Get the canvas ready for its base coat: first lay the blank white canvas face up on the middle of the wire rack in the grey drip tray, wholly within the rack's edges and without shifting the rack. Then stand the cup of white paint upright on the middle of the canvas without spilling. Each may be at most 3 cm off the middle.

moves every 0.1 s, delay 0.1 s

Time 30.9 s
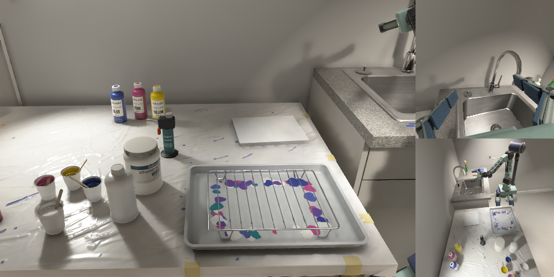C530 R659557539536518591586456474138e673506407

hold
R496504500498499500500
R489510500495497500500
R479518500492495500500
R471525500489494500500
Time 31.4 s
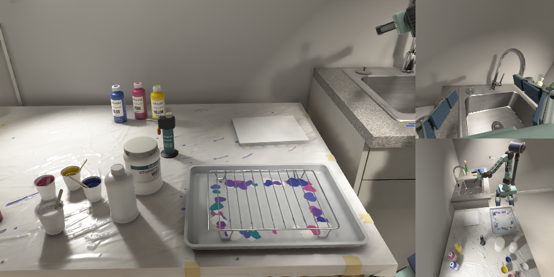C530 R655560539534522591587455479138e673506407

R466529500486493501500
R463532499485491501500
R462533499485490501500
R461534499484491501500
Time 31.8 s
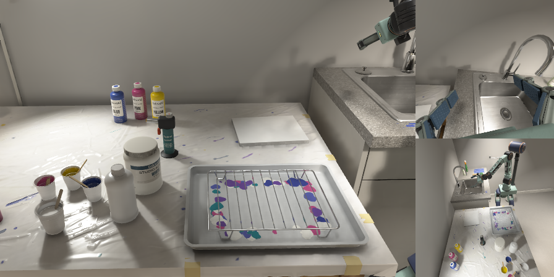C530 R640573539523541588588453499138e669506411

R461534499484491501500
R461534499484490501500
R462533500486490502500
R461534500487490503500
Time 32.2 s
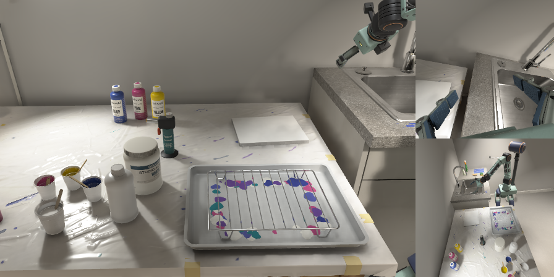C530 R623588539511561578588457522138e662508417

R461534499490491505500
R460534499493490508495
R460534499495490510500
R461534500495491511494
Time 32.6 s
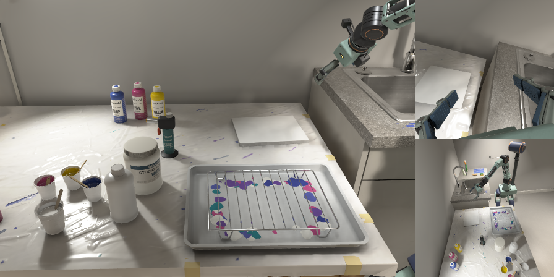C530 R606603539494572569586469540135e655511426

R459535499496490511500
R460534499497490511500
R460534498496491511500
R461534499496491511497
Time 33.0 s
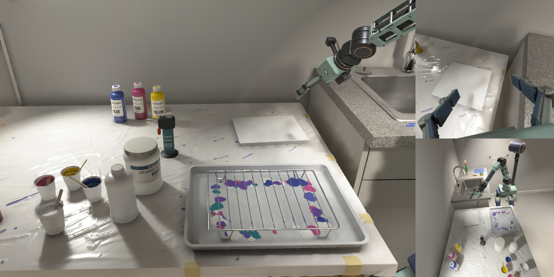C530 R588618538473573563584485553131e648515435

R466534501497492510500
R471535502498493508500
R479533503499495506500
R486530504499497504500
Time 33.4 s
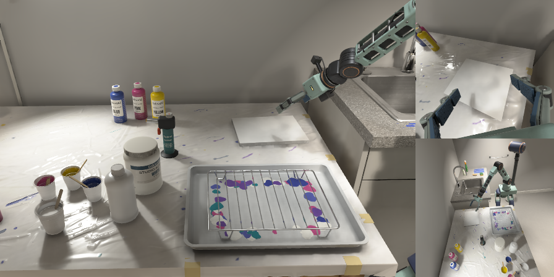C530 R573634539458571556578498562128e641523446

R492524504
R496519504
R498511502
hold
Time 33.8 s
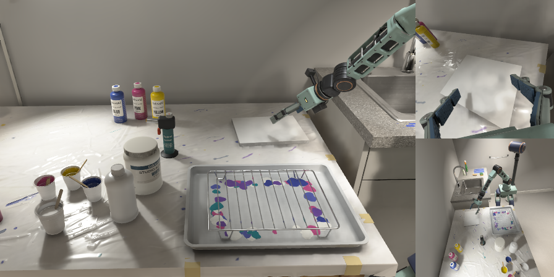C530 R570643541455571554577500564128e633531450

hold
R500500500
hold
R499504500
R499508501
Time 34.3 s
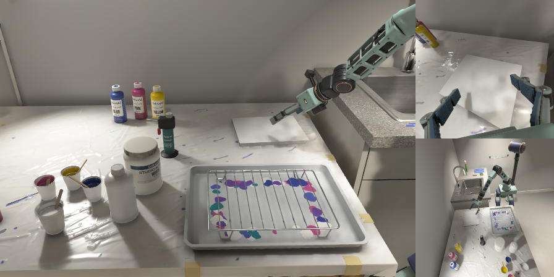C530 R570644541455571555577500564128e632531450

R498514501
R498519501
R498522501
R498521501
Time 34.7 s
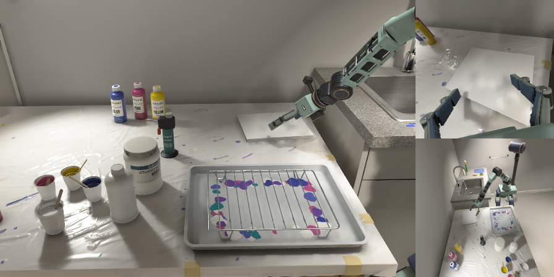C530 R569651541455571554577500564128e628535451

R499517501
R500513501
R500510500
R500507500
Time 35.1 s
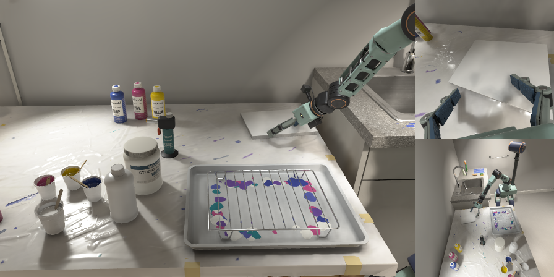C530 R569657542455570555577500564129e622540452

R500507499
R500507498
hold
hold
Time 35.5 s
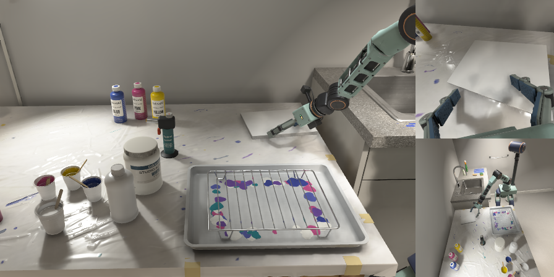C530 R569658542455570556577499564130e620542451

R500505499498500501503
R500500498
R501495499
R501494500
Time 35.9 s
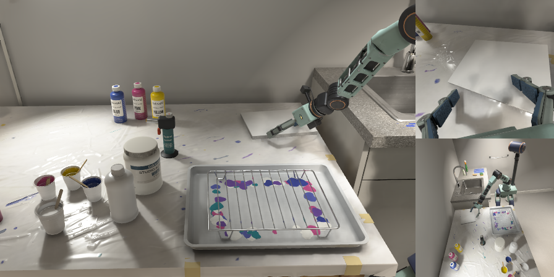C530 R568658542455571555577499564133e621541451

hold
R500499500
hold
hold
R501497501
